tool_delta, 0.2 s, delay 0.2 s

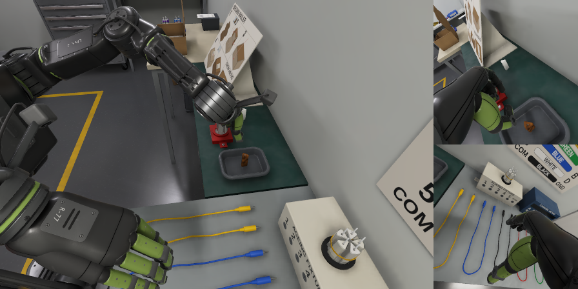R -129 328 117, 0 100 0, 100 0 -9, 96, tips 15 -12 123, 21 106 124, 4 106 125, -13 107 122, -28 104 102. L 67 419 474, 26 96 5, -4 7 -100, 14, tips 17 -26 107, 17 -68 108, 7 -43 74, -10 -40 66, -21 -39 60. Base. Camera 512, 0 70 71, 100 0 0

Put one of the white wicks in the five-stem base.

R501500500500500500500 L495400506496503514499t500500500i500500500m500500500r500500500l500500500 B500500500
